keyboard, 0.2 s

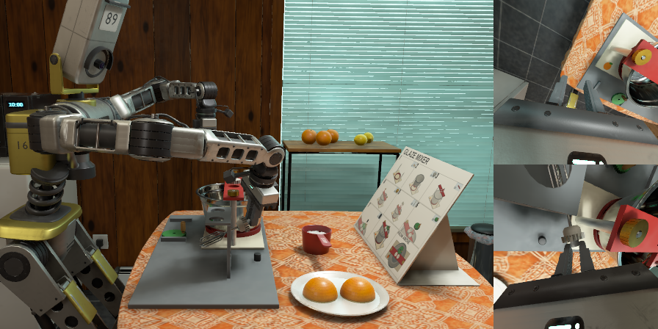R 18 359 1146, -18 91 37, -43 -41 80, 14. L -135 253 1549, 0 100 0, 27 0 -96, 32. Base. Camera 1227, 0 19 98, 100 -1 0

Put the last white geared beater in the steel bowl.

R> d17 r30 w5 i2 e5 l5 x14
